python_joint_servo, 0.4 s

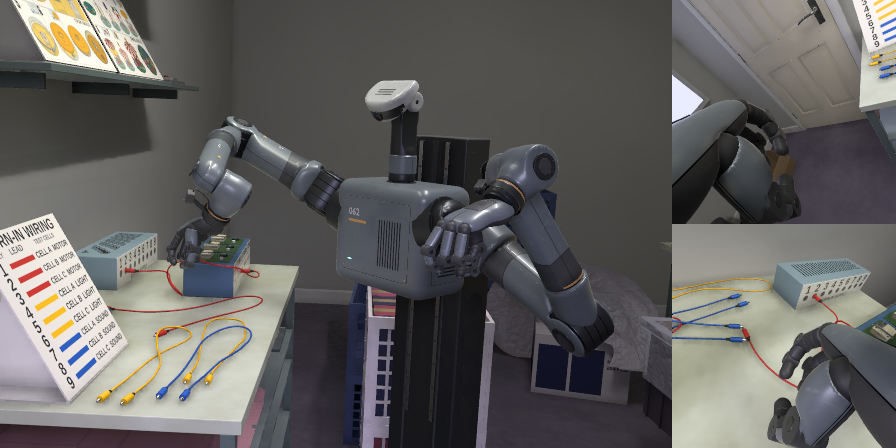R joints 118 85 -110 123 -100 97 -21, 466 -279 946, 36 2 -93, -13 -99 -7, 10, tips 17 28 108, 26 65 109, 6 44 75, -13 41 66. L joints -7 57 56 136 81 -99 13, 393 439 1062, 20 -2 -98, -97 11 -20, 10, tips 18 -28 107, 26 -65 109, 6 -44 75, -13 -40 67. Torso joints 533. Base. Camera 1229 1117 1307, -65 -74 -16, -75 66 4
right.servo_j([2.061, 1.492, -1.926, 2.146, -1.745, 1.695, -0.371])
right.gripper.move(0.010)
right.move_thumb(0.017, 0.028, 0.108)
right.move_index(0.026, 0.065, 0.109)
right.move_middle(0.006, 0.044, 0.075)
right.move_ring(-0.013, 0.041, 0.066)
left.servo_j([-0.127, 0.993, 0.982, 2.377, 1.414, -1.722, 0.223])
left.gripper.move(0.010)
left.move_thumb(0.018, -0.028, 0.107)
left.move_index(0.026, -0.065, 0.109)
left.move_middle(0.006, -0.044, 0.075)
left.move_ring(-0.013, -0.040, 0.067)
torso.move(0.533)
base.move(0.000, 0.000, 0.000)

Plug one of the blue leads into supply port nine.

right.servo_j([2.098, 1.202, -1.828, 1.917, -1.642, 1.677, -0.487])
right.move_index(0.025, 0.065, 0.109)
left.servo_j([-0.126, 0.995, 0.985, 2.376, 1.417, -1.724, 0.225])
left.move_thumb(0.017, -0.028, 0.107)
left.move_index(0.025, -0.065, 0.108)
left.move_middle(0.006, -0.044, 0.074)
left.move_ring(-0.013, -0.040, 0.066)
torso.move(0.532)
